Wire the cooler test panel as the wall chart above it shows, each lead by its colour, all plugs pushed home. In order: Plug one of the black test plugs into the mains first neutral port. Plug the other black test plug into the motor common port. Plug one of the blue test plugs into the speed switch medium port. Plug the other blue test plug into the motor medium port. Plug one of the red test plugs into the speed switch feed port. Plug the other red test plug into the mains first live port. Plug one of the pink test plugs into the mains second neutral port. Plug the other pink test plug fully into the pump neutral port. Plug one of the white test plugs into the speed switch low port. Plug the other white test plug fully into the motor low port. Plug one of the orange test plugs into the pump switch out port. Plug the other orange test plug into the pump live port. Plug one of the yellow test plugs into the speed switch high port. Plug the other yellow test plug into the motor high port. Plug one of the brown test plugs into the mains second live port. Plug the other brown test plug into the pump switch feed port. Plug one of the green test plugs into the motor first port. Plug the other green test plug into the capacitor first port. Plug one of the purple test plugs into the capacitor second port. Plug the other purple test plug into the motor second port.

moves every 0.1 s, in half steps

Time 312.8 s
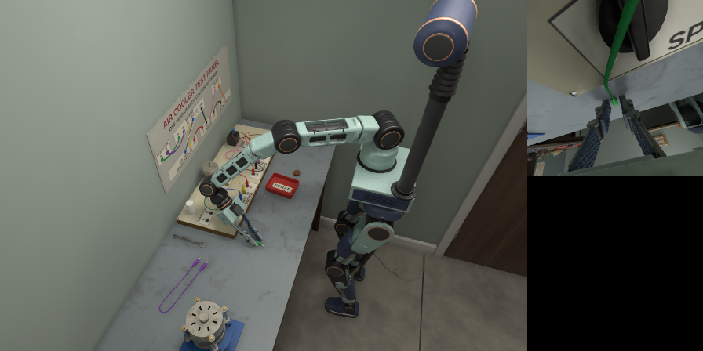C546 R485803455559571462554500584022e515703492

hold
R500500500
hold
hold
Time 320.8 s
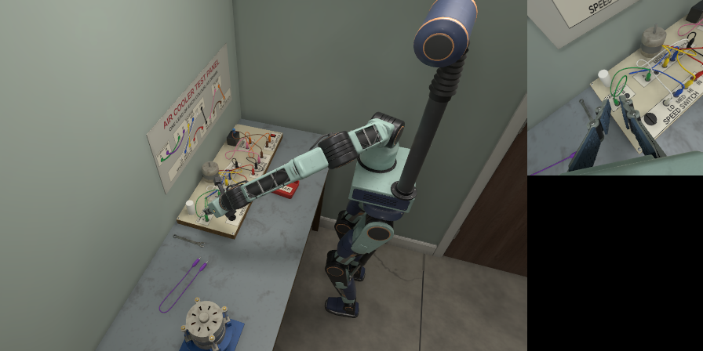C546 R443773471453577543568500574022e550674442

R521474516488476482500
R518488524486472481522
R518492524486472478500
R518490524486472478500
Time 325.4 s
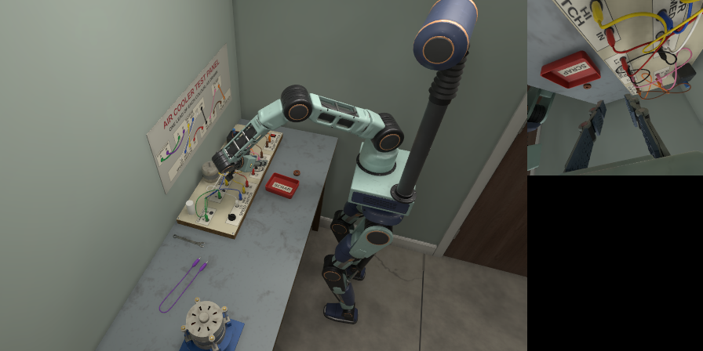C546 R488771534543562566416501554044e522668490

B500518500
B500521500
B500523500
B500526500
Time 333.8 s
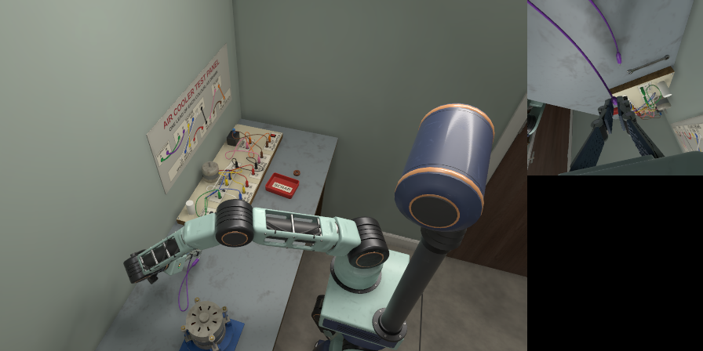C546 R434771424538568563414500552011e481674381

R503394507489500505500
R503394507489500505500
R502394508488500507500
R501394510488502507500
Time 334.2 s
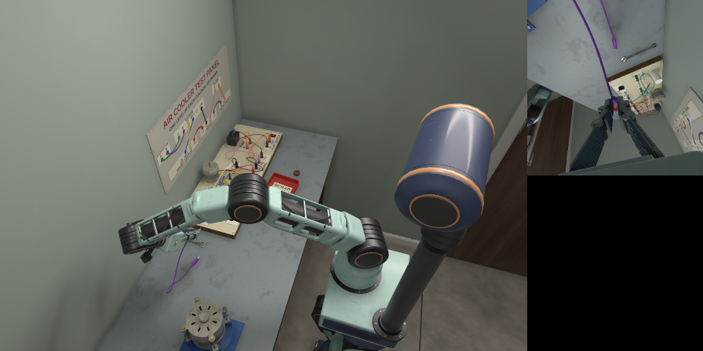C546 R435748426534575557414500551011e490657385

R502392511488502507500
R503392509488500507500
R502392508488500507500
R501394506488500507500
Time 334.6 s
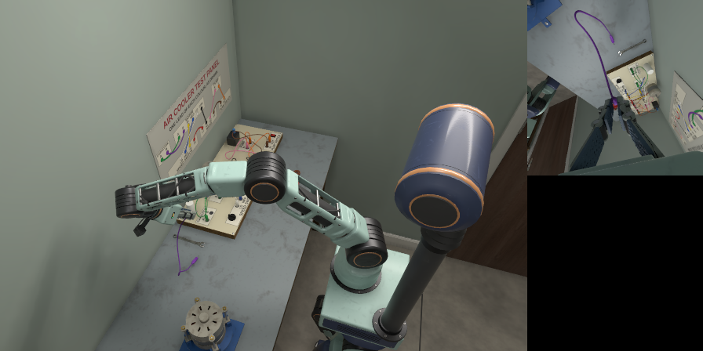C546 R435724428529582550414499552011e500645389

R501396506487500506500
R501394506488502507500
R506394502487504508500
R512402493488506507500
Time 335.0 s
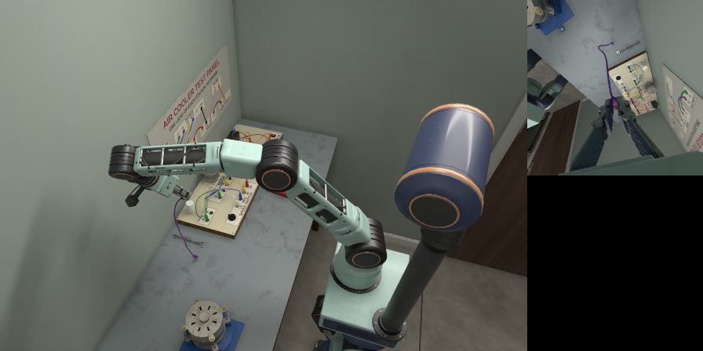C546 R436701428525588541415500552011e506639392

R523422484491512506500
R531446475493518503500
R539470471496522502500
R541488467497522501500
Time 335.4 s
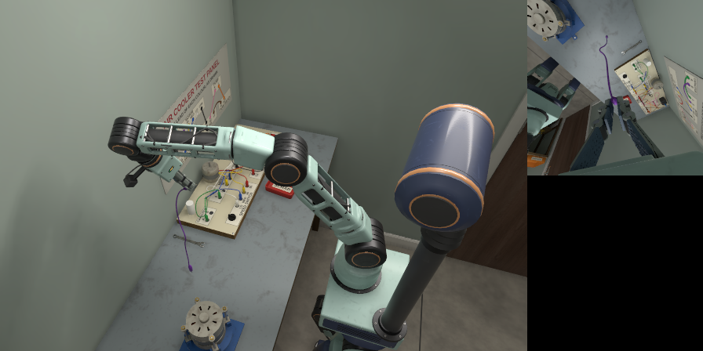C546 R442688424526591533422499562011e511635392

R546498463498522499500
R548502460500522500500
R552500458500516500500
R552498458498510499500
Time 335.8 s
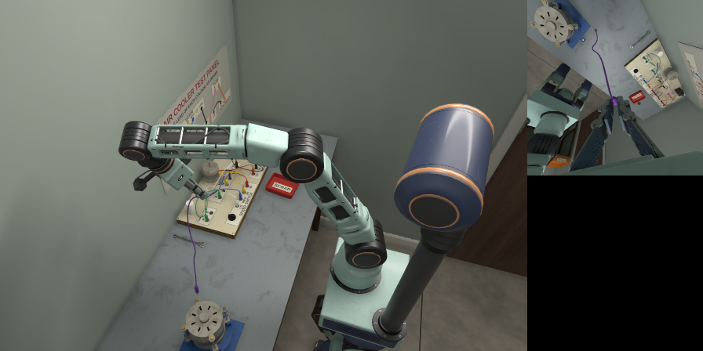C546 R453688415530591529432499573011e520629390

R548500460498506499500
R543506464
R540524469499502502500
R535548476494502506500
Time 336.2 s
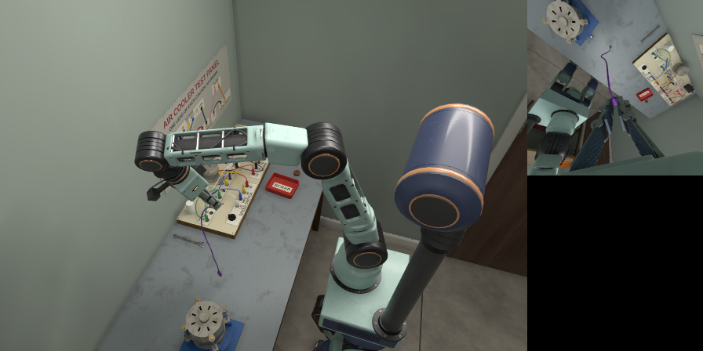C546 R463690407530591527434500575011e529625387

R521566504489504509500
R506574538486504514500
R491566568483504518500
R480554585484506521500
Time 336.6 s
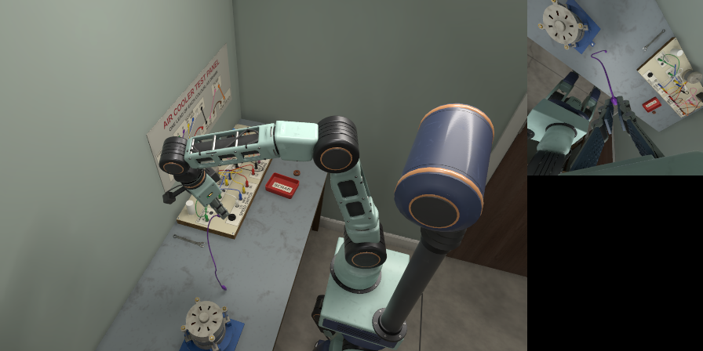C546 R465705414522596518436501577011e535623390

R474552590483506522500
R474556590485504523500
R475558589485504523500
R472560585485506523500
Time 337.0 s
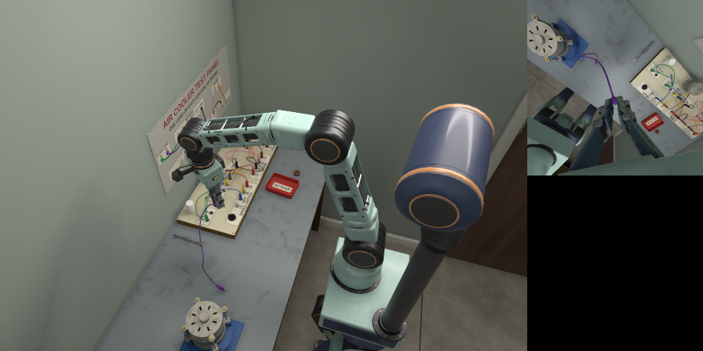C546 R459717433507600504439501579011e532624398

R472564582483506525500
R473568580483506525500
R474570579483506525500
R474572576485506526500
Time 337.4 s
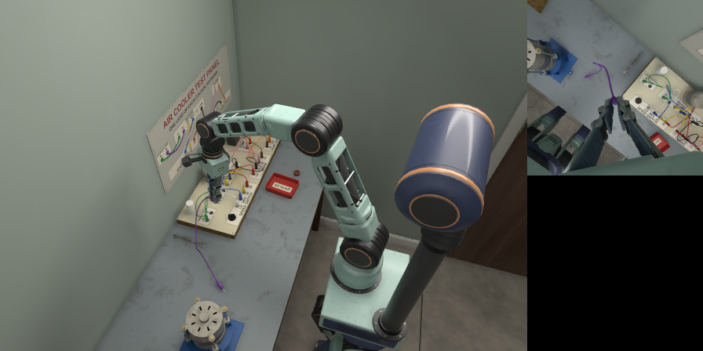C546 R454731451490599491443501582011e527629410

R473576573485506526500
R474578569484506528500
R474580569484508528500
R475578570484510528500
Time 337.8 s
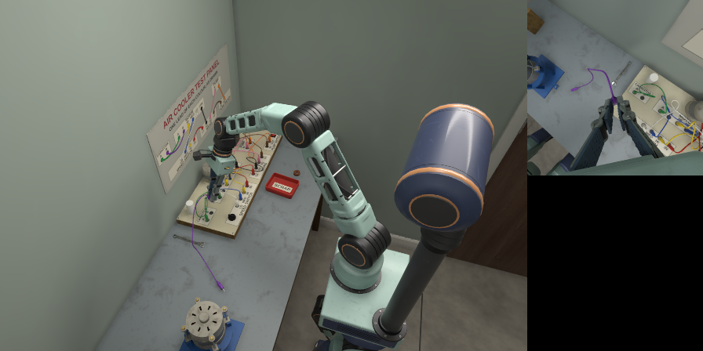C546 R448748467471594481447501585011e523639427

R474578572484512528500
R475578570487514527500
R477582559489516524500
R482584546492514519500
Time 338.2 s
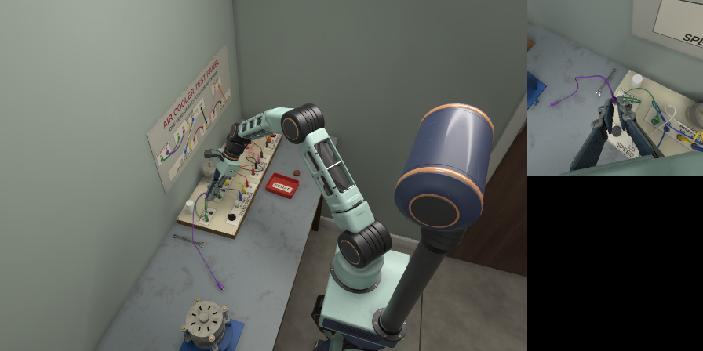C546 R444766482452584475456501590011e524654447

R486584529496510514500
R490582515498506511500
R495570504497502508500
R498550499
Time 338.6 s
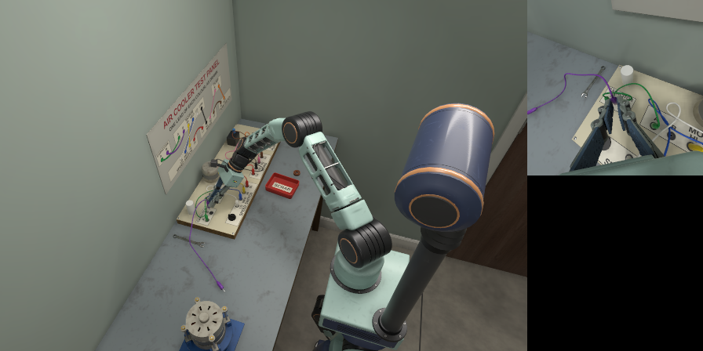C546 R442783487444579475460500592011e525668457

R497524498
R497506498500502500500
hold
R501500498
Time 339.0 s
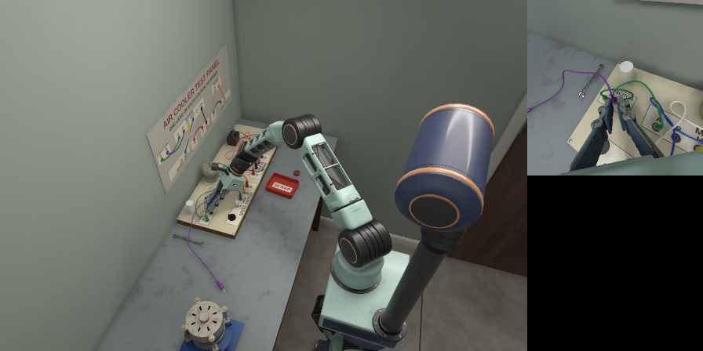C546 R442786487444579475461500592011e525670458

hold
R502502501
R503506507
R505510511502500501500
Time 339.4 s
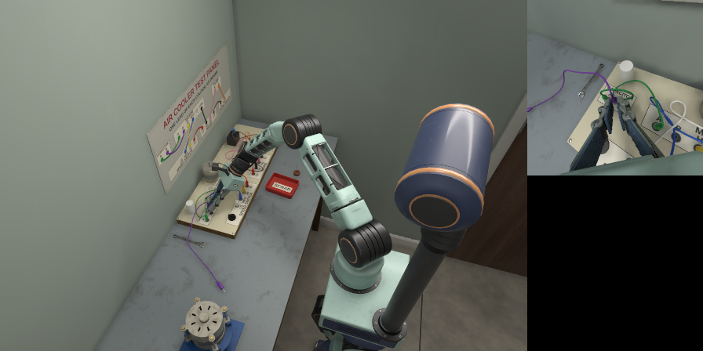C546 R442787487444579475460500592011e525670459

R505510511
R503510507
R501512503
R500512500e491506499
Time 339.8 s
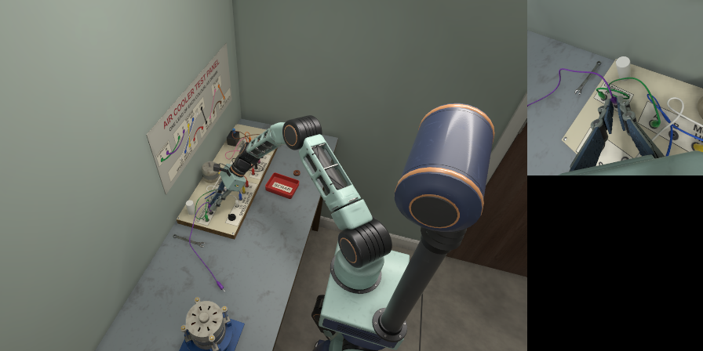C546 R443789489443579476460500592011e525673460

R500510500
R500508500
R500506500501500498500
hold
